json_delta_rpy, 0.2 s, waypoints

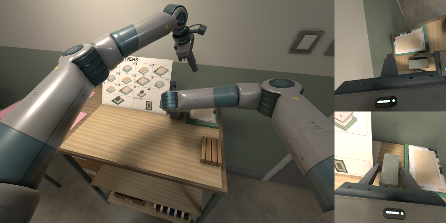R 733 -14 49, 70 -13 -71, -17 -98 0, 78. L 795 -90 260, 33 -41 -85, -89 16 -42, 0. Base. Camera 141 5 541, 75 5 -66, 6 -100 0

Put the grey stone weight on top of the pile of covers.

{"right": {"position": {"x": 7.4, "y": -1.0, "z": -8.1}, "rotation": {"roll": 0.1, "pitch": -0.1, "yaw": 0.1}}, "left": {"position": {"x": 0.2, "y": -0.1, "z": -0.1}}, "base": {"forward": 0.2, "left": -0.1, "turn_left": 0.0}}
